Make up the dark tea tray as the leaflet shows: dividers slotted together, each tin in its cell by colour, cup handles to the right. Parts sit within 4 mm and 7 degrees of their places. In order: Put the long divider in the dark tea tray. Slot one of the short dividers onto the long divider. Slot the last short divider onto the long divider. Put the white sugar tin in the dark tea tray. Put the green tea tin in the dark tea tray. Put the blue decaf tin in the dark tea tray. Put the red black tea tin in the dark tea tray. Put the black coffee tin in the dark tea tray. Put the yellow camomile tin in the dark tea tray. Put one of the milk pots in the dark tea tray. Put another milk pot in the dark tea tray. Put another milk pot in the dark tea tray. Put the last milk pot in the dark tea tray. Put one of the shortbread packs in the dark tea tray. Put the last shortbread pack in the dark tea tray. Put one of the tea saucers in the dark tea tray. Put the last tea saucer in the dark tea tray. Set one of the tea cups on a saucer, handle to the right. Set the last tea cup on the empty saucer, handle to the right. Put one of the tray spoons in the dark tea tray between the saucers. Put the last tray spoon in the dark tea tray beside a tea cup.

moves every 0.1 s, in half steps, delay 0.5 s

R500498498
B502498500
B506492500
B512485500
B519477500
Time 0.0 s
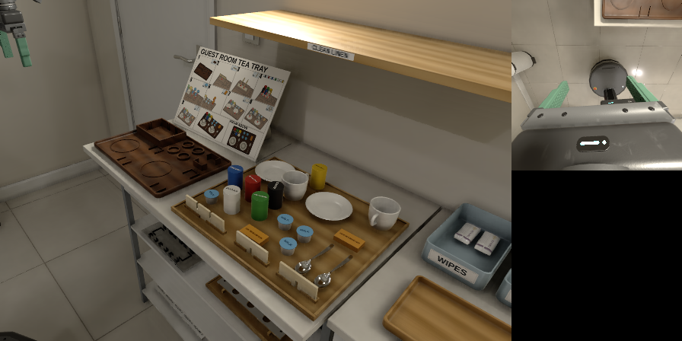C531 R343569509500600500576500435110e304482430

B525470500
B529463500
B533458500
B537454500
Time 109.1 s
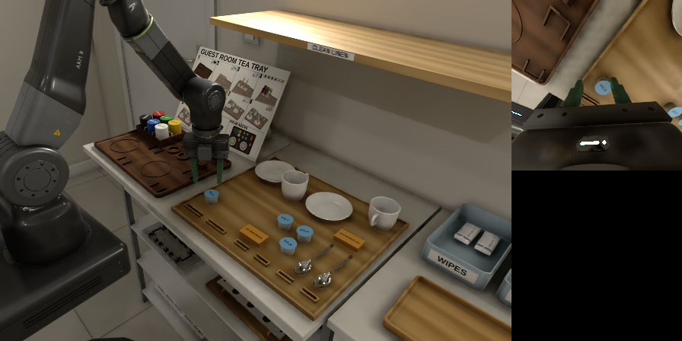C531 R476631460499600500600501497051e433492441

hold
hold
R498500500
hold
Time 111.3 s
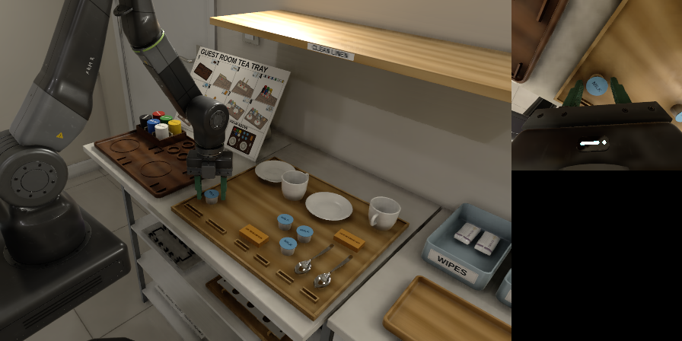C531 R478639455500600500600500498051e440496443

hold
R493478512
R488460531
R476460563
R467474588
R462484602
R464486604
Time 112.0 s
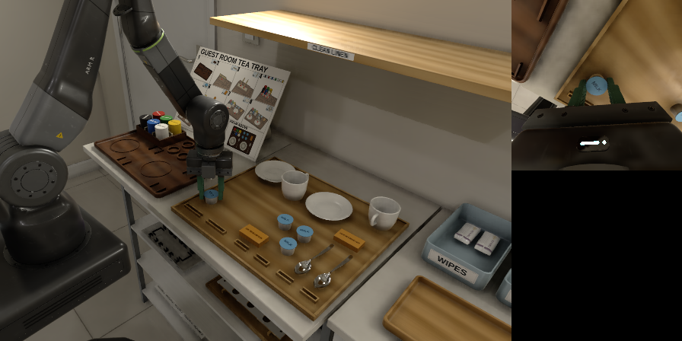C531 R477639455500600500600500498038e440496443

R462488604
R462492604
R462496604
R462500604
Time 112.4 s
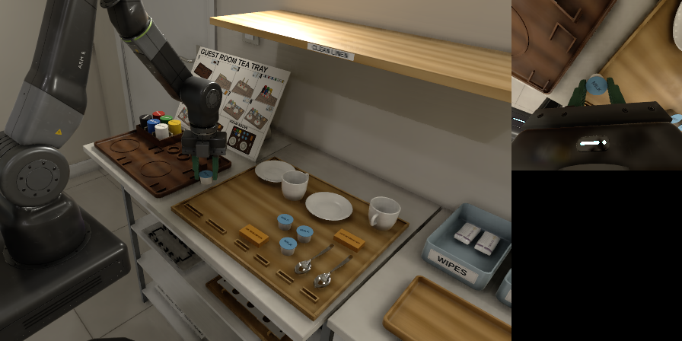C531 R472631471501600500600499498038e432493445

R462502602
R464506602
R464512602
R464518596
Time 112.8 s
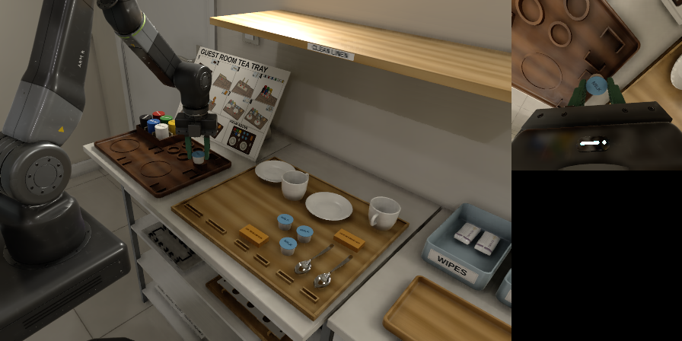C531 R464629494501600500600499498038e425496454

R471520576
R481518551
R490510525
hold
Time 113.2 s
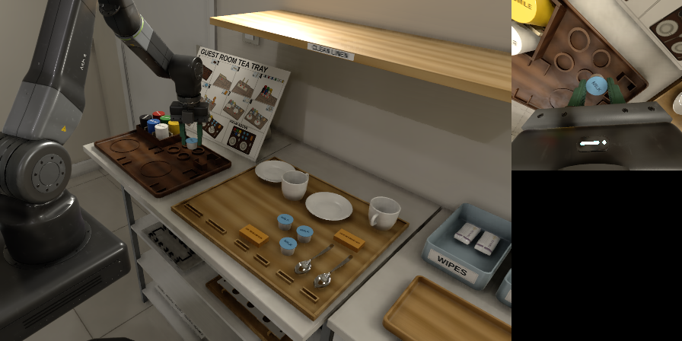C531 R456631517500600500600499498038e421501465

hold
R500500496
hold
hold
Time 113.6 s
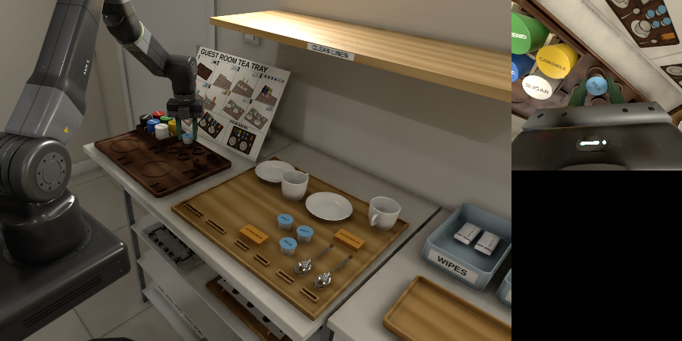C531 R451635532500600500600500498038e418509476

hold
hold
hold
R502496496
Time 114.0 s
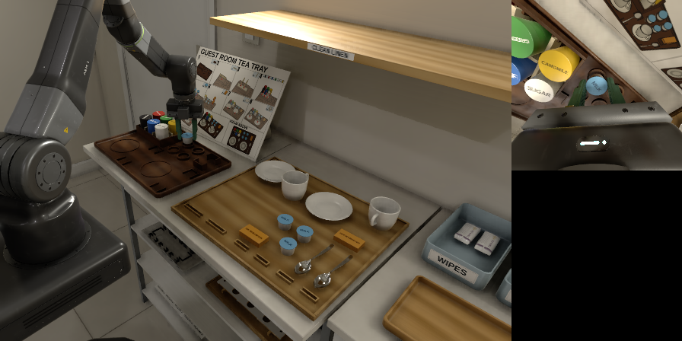C531 R450635532500600500600500498038e418510476

R502496496500502500500
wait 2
R498506500
R498514500500498500500
R498518500
R500518498502500500511
R500510498
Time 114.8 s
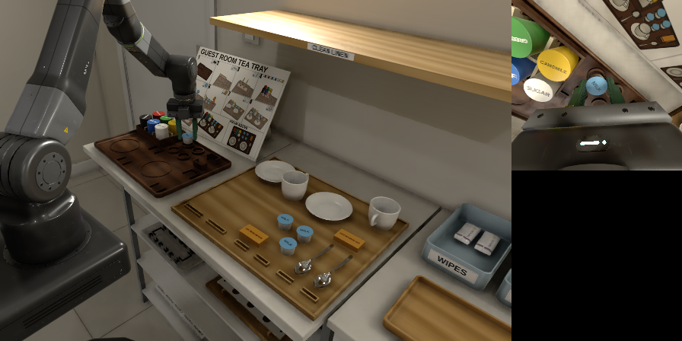C531 R451635532500600500600500497038e418510476

hold
hold
hold
hold
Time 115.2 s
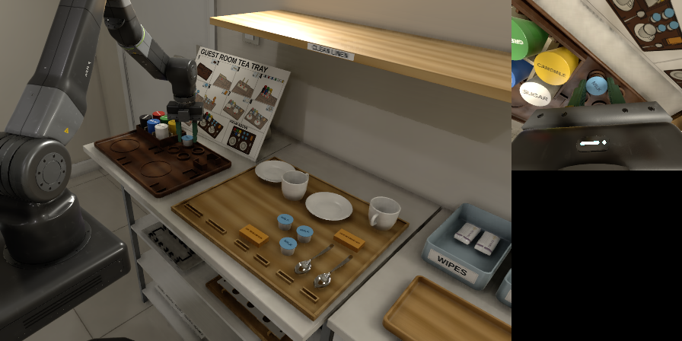C531 R450638532500600500600500498038e418511478

hold
hold
R502472494
R509448484
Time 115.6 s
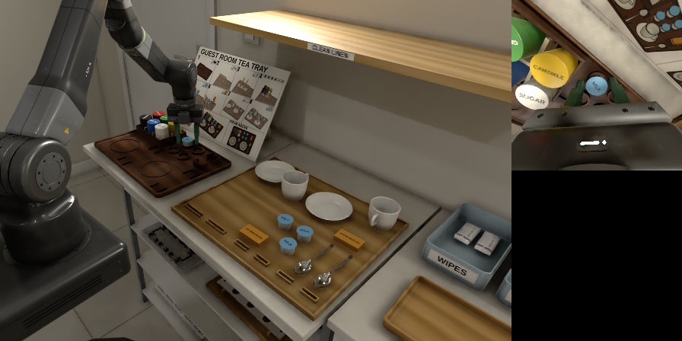C531 R450639532500600501600500498049e418512478

R531450456
R550468429500500500503
R563484414
R563494410
R563498410
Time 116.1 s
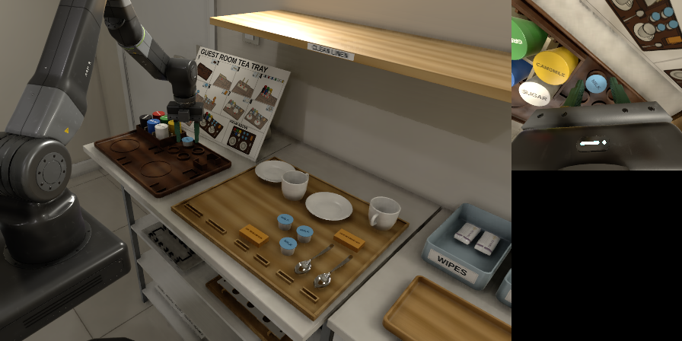C531 R451636532500600501600500498049e418511477

R563500410498500500500
R565500410
R563500410
R563500412
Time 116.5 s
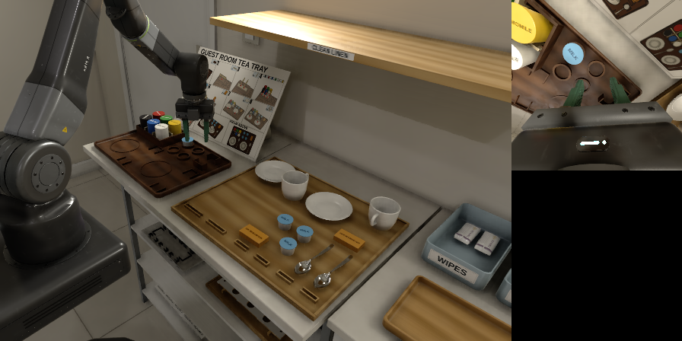C531 R462630517500600501600500498052e422504467

R563500412
R563500412
R563502410
R563502410
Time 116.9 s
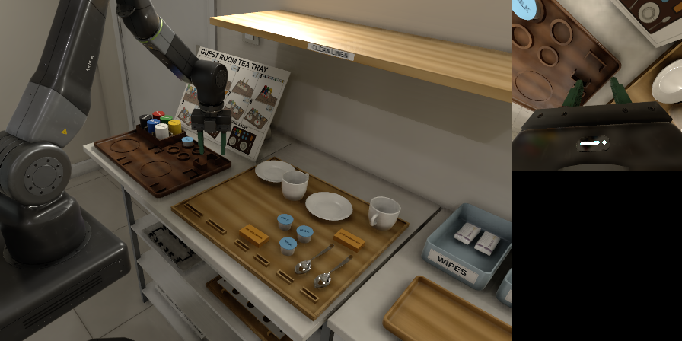C531 R476630497500600500600500498052e431500459

R563500412
R563500412
R561500411
R561500411
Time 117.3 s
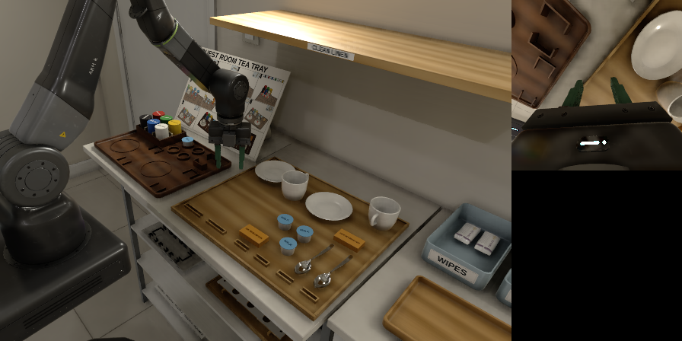C531 R490630478500600501600500498052e439499450

R563500412
R563502412498502500500
R559504415
R548504431
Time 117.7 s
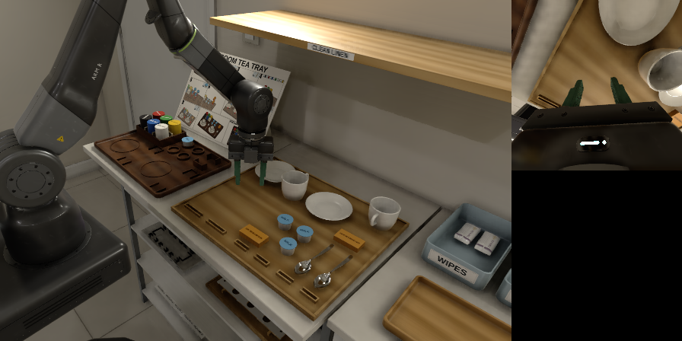C531 R504631458500600501600500498052e448499441

R533504450
R515502475
R502500492500500498500
hold
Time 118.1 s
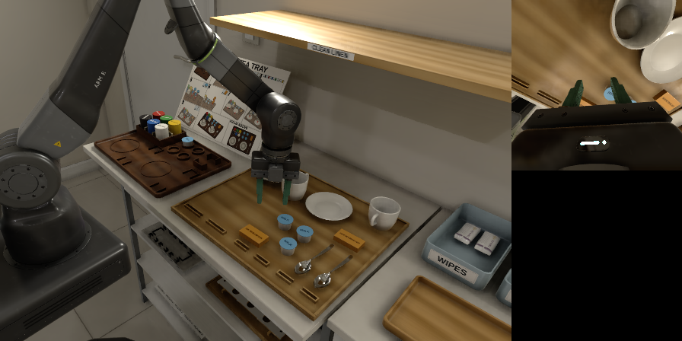C531 R518631439499600500600501497052e458502432

hold
hold
hold
R496498502
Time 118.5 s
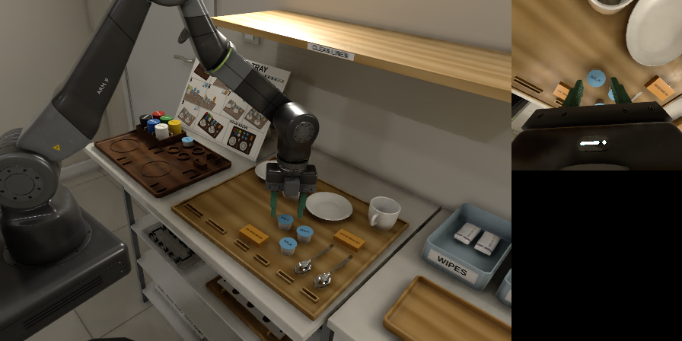C531 R525632430499600500600501497052e463505426

R494498504
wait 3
R496510500
R496524502
R496530502
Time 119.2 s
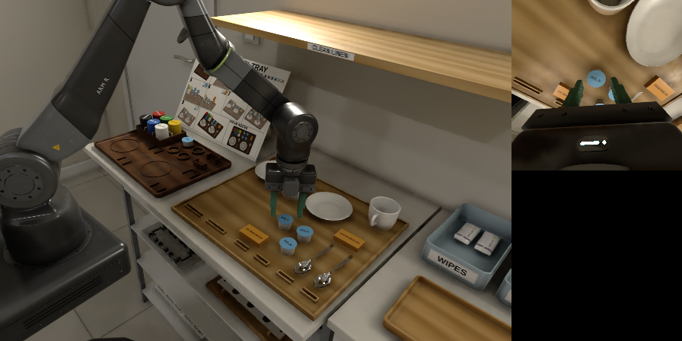C531 R525633431500600500600500497052e463504426

R498526500
R498514500
hold
hold
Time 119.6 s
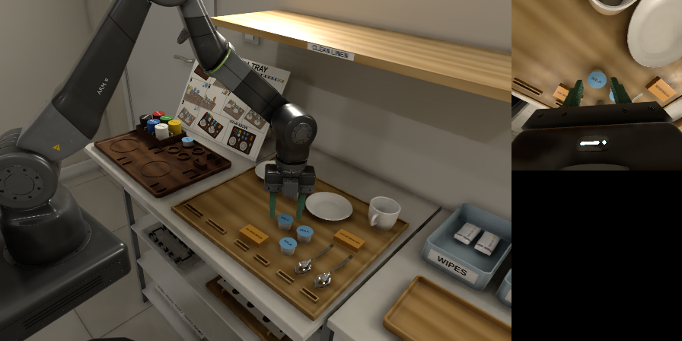C531 R524633431500600500600500497052e464505427

R496498500500500500482
hold
hold
hold
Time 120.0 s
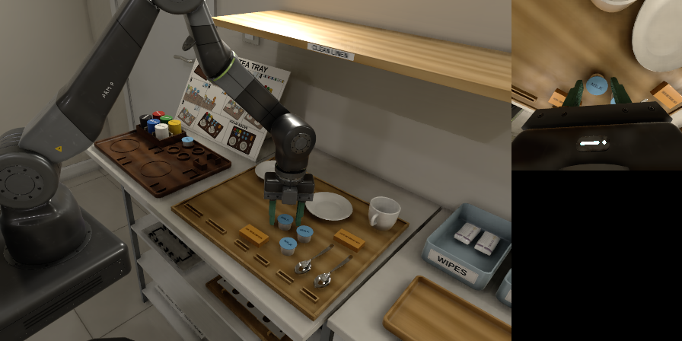C531 R524639431500600500600500497052e467508428

hold
hold
R498498500500500500495
hold
hold
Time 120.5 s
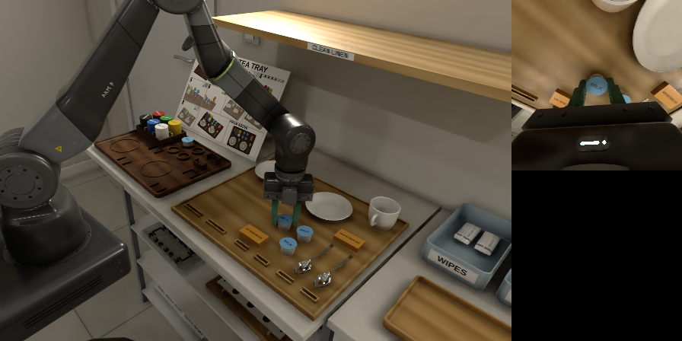C531 R524639431500600500600500497038e467508428

R489480509
R479462525
R461466552
R446480575
R437490586
R437492586
R437492584
R435492584
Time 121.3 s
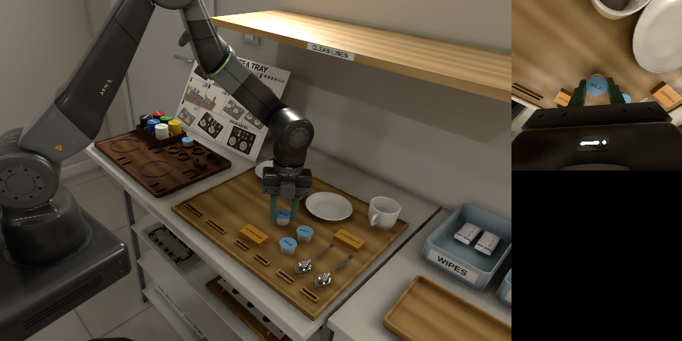C531 R522635433500600500600500497038e463505428

R435494586
R437494586
R437492586
R437492584
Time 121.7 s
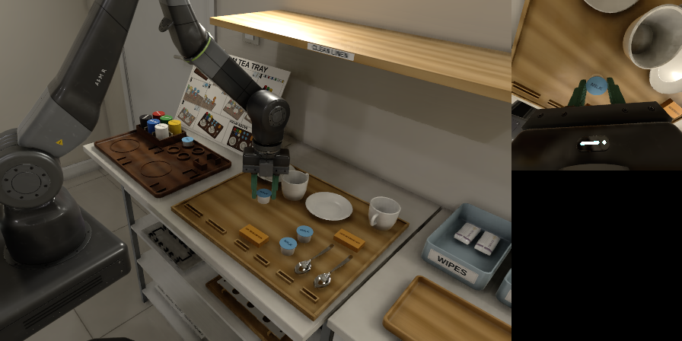C531 R510632451500600500600500497038e454501437

R437494584
R437494586
R439494587
R439494585
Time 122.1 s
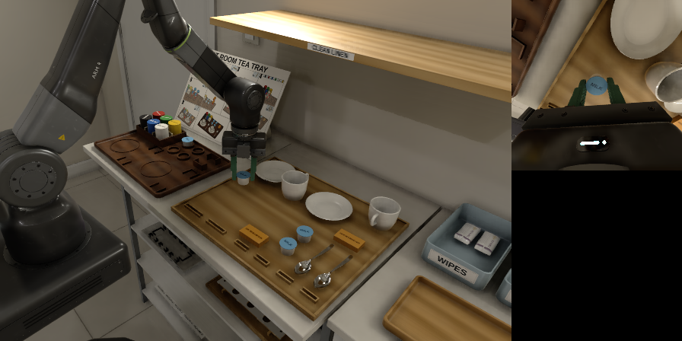C531 R497631470500600500600500497038e445500446

R437496584
R437496586
R439504585
R443514577
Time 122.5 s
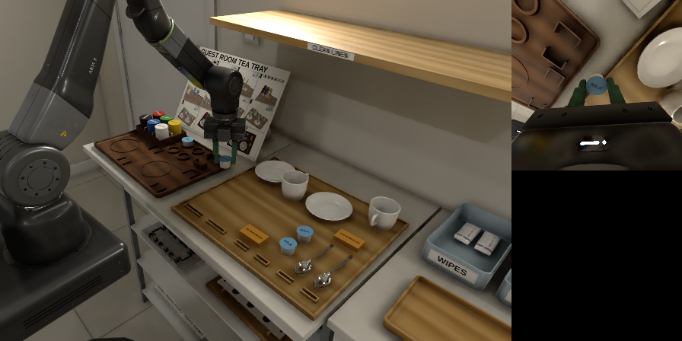C531 R483630489500600500600500497038e436500454

R457524558
R474528535
R489520513
hold
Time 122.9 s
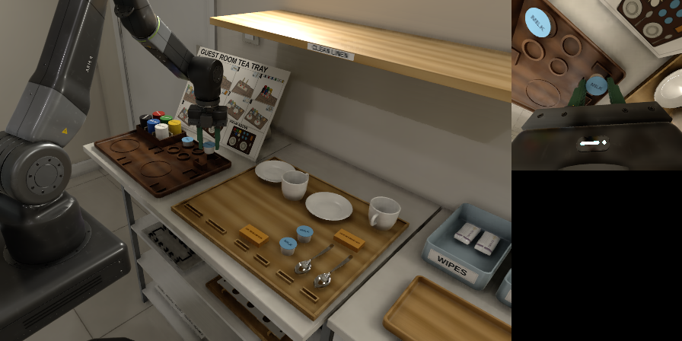C531 R469629508500600500600500497038e428502463

hold
R500498498
hold
hold
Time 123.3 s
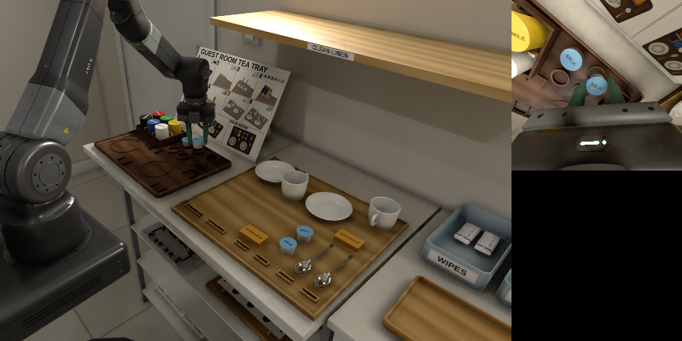C531 R460634522500600499600500497038e423507471

hold
hold
R500498496
R502498494
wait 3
R500506500
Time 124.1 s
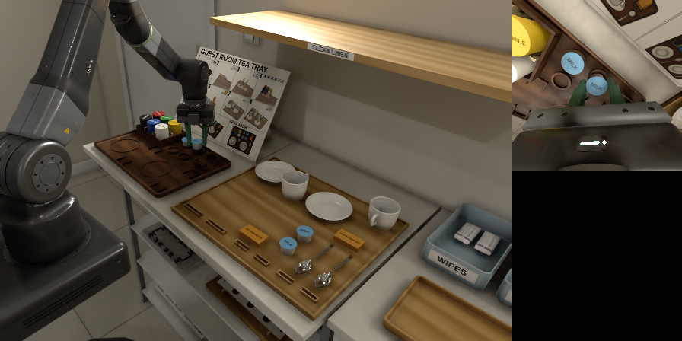C531 R460635522500600500600500497038e423508472

R500514502
R500518500
R500516498500500500511
R500510498
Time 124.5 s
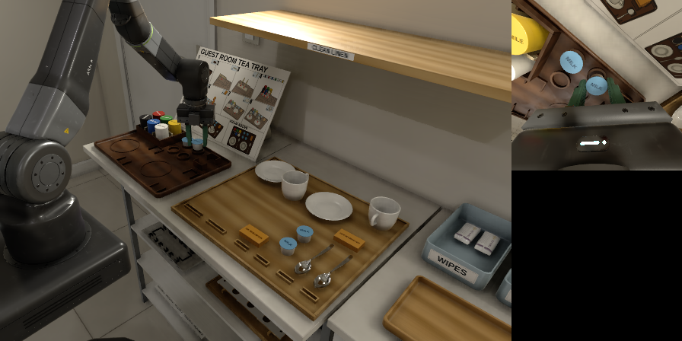C531 R460635522500600500600500497038e423507472

hold
hold
hold
hold
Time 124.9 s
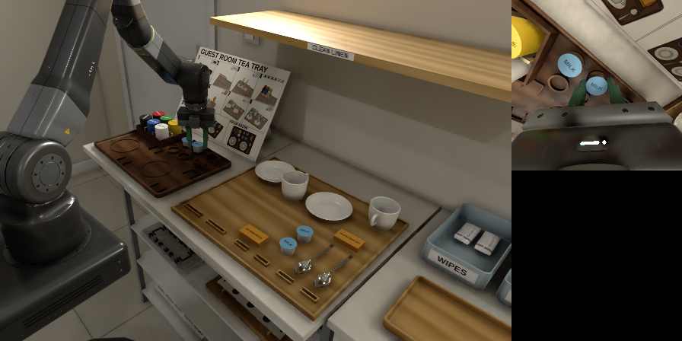C531 R460638522500600500600500497038e424509473

R502472492
R509446482
R525448451
R545468420
R556486403
R556496401500500500503
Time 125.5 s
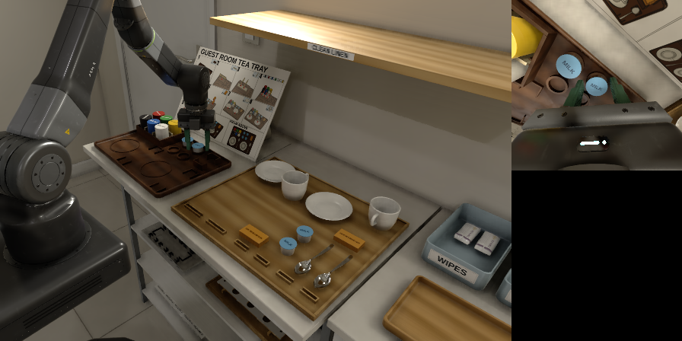C531 R460639522500600500600500497049e424510474

R554500401
R554500401
R554500401
R554500401500500498503
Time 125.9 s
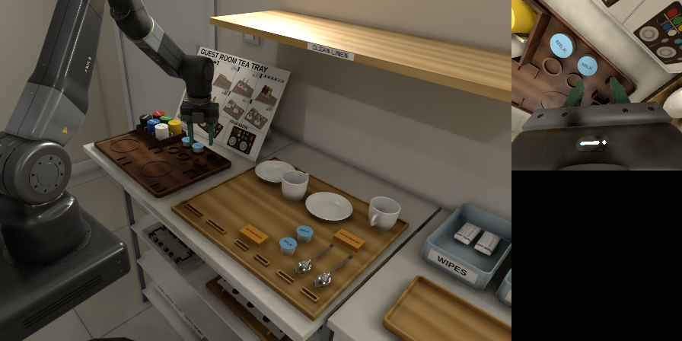C531 R466630513500600500600500497049e426503465

R556500401
R556500401
R554502401498500500500
R554502403
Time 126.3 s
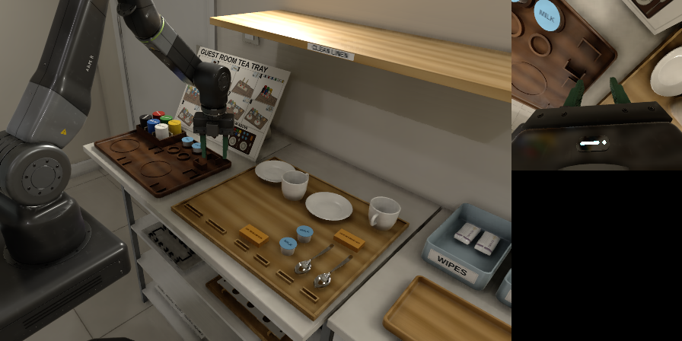C531 R478630491499600500600501497050e433499455

R554500403
R554500401
R554500401
R554500403
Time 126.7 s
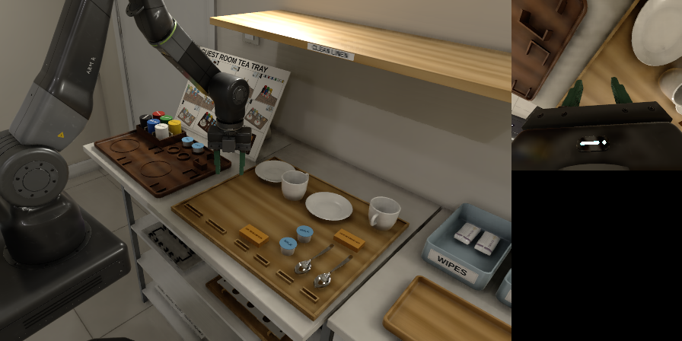C531 R490630470500600501600500497053e441497445

R554500403
R554500403
R554502403
R552504407
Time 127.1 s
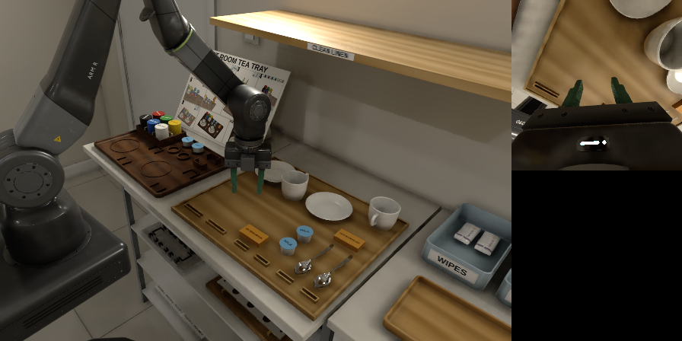C531 R502631448499600501600501497053e449497435

R543504422
R529504446
R514502473
R502500492
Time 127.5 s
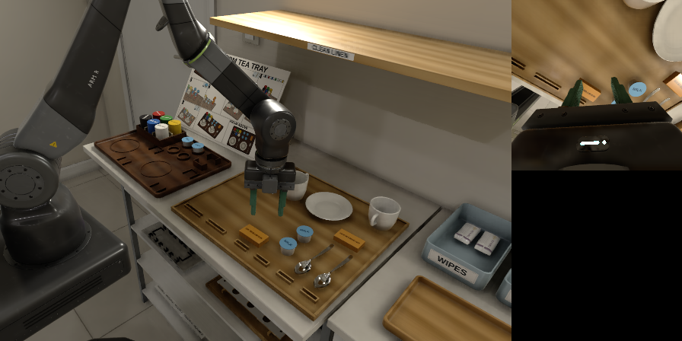C531 R513631430499600501600501497053e457500424

hold
hold
hold
hold
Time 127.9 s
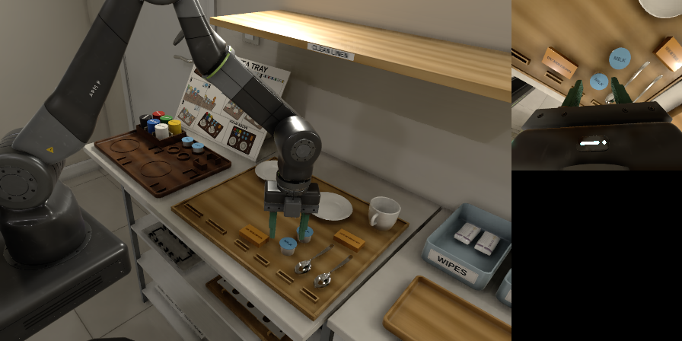C531 R524632410499600501600501497053e464503416

R496498502
hold
R496498502
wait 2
R496514500
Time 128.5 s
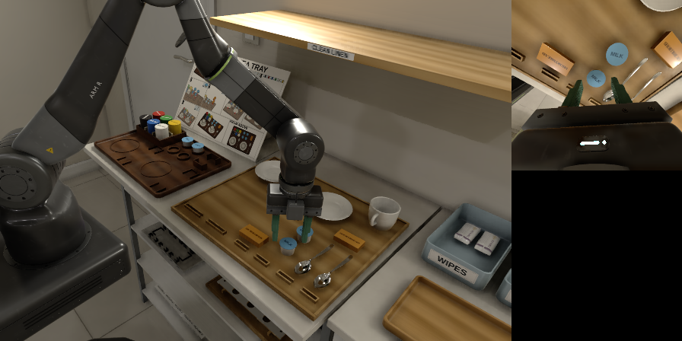C531 R525632409500600500600500497053e465503415

R496526500
R498530500
R498526502
R498516500
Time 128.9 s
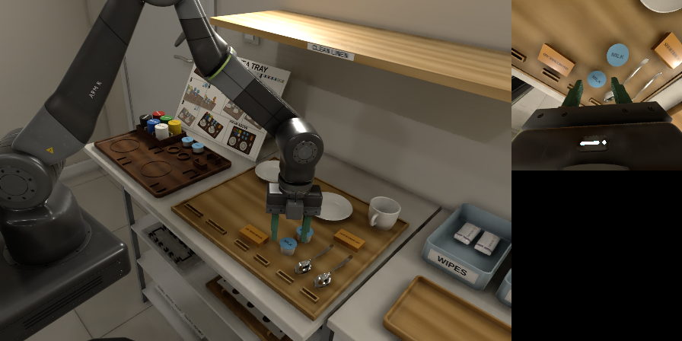C531 R525632409500600500600500497053e464503415

hold
hold
R498498500500500498481
hold
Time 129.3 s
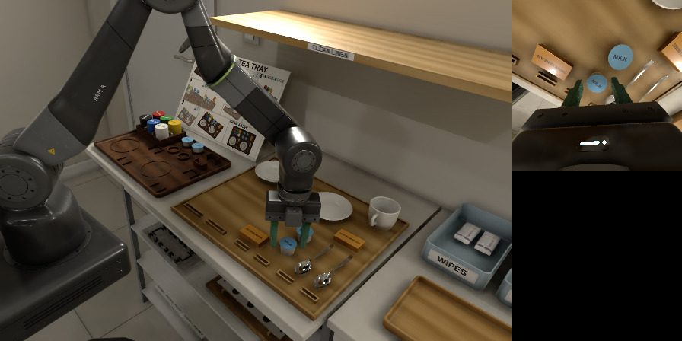C531 R524637409500600500600500497053e467506416

hold
hold
hold
hold
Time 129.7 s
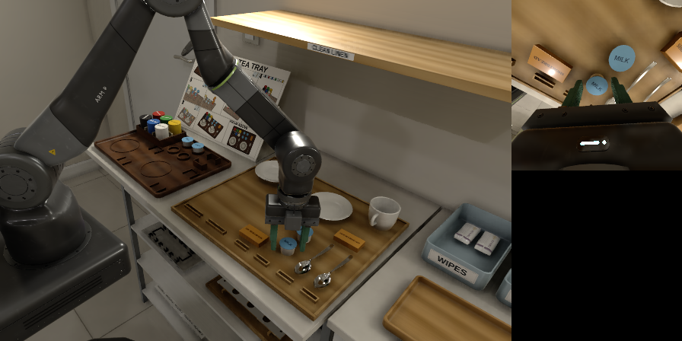C531 R524639409500600500600500497053e469507416

R496498500500500500495
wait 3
R491474512
R481454525
R459454550
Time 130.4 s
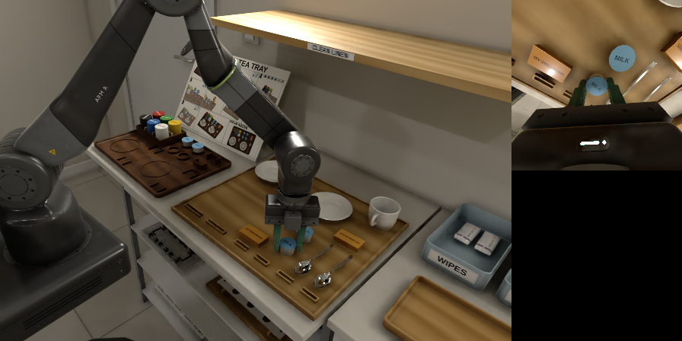C531 R524639409500600500600500497038e468507416

R442468573
R435482586
R431492588
R431498588
R433498588
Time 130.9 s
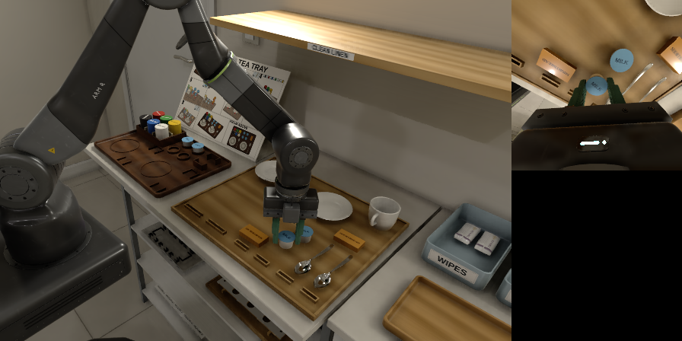C531 R523634412501600500600499497038e464503417

R433498588
R433498588
R431498586
R431500588
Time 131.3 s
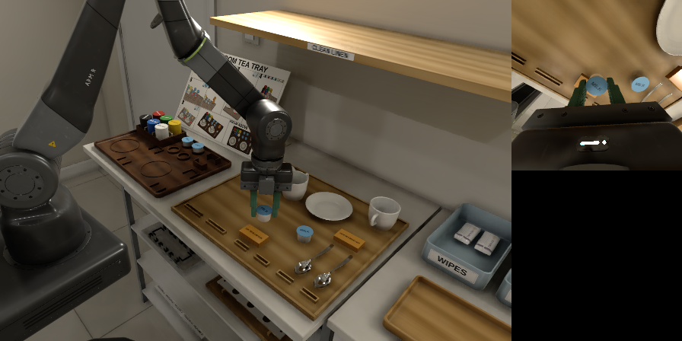C531 R509630430501600500600499497038e454497425

R433500588
R433498588
R433498588
R433498588
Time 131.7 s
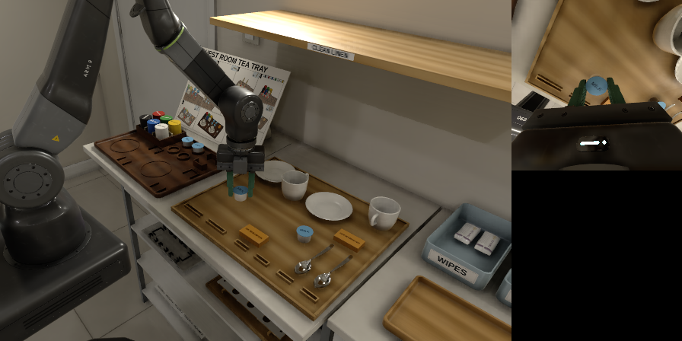C531 R495630449501600499600499497038e444495435

R433498588
R433498588
R433500588
R435500588
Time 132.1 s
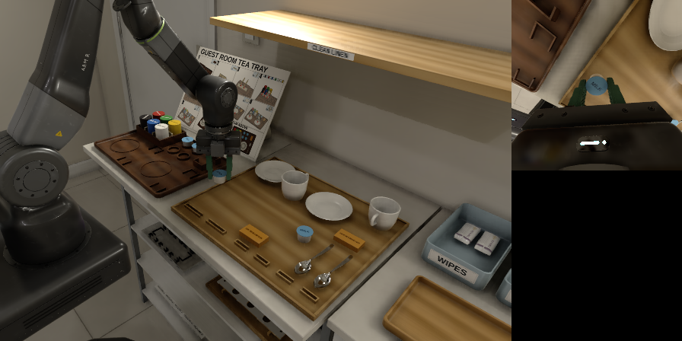C531 R482630466501600499600499497038e435494444

R435500586
R435502586
R435508586
R437514582
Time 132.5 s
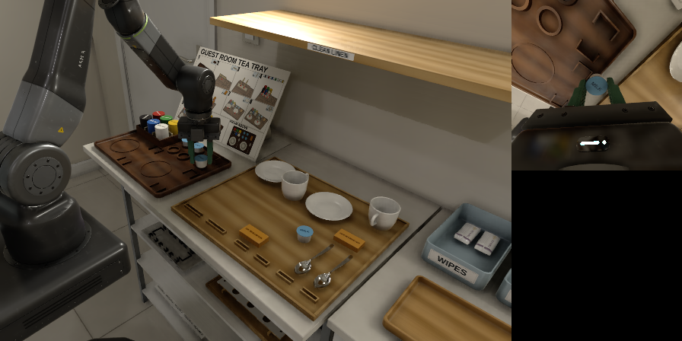C531 R468630485501600500600499497038e426495453

R450520563
R467524542
R485514519
R496504504
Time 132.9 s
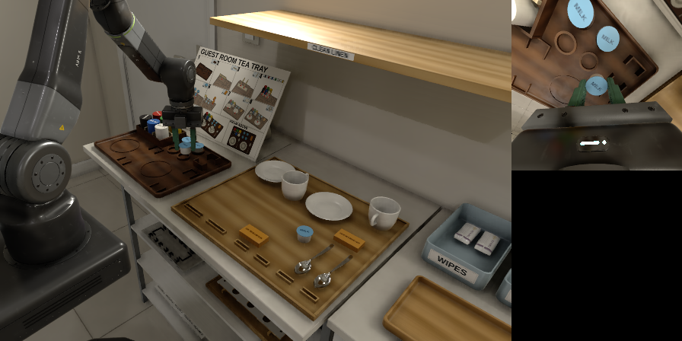C531 R451630507501600499600499497038e418498462

hold
hold
hold
hold
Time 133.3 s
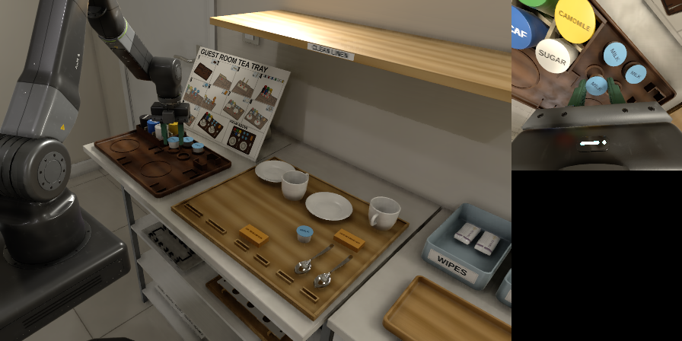C531 R441635522501600499600499497038e412504471

R502498496
R504498494
hold
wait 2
R498506500
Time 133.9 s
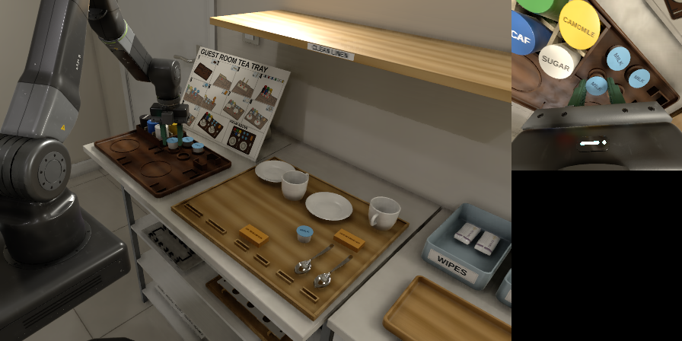C531 R440636523500600500600500497038e412505472

R498512502
R498518500
R500518498500500502511
R500510498
R500502498
